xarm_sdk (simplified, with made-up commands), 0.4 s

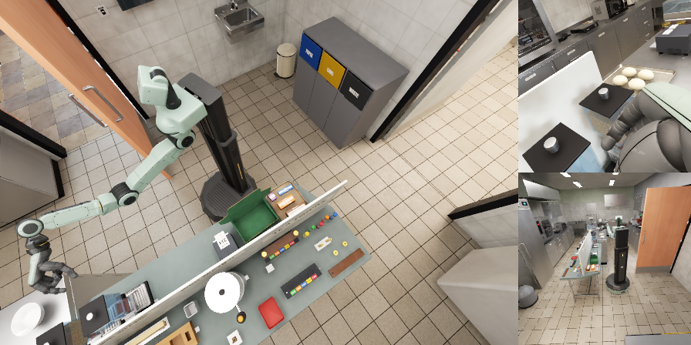R 838 152 427, -18 75 -64, 98 16 -9, 25, tips 20 26 149, 20 87 150, 8 52 90, -14 49 79. Base. Camera 260 739 1353, -29 -31 -91, -66 75 -4
arm.set_servo_cartesian([838.2, 152.0, 427.1, -172.2, -49.6, 93.2])
arm.set_gripper_position(182)
arm.move_thumb(19.6, 25.7, 148.6)
arm.move_index(19.5, 87.1, 149.8)
arm.move_middle(8.4, 51.9, 89.8)
arm.move_ring(-13.9, 48.6, 79.4)
base.move(0.0, 0.0, 0.0)

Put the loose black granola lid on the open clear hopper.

finish()
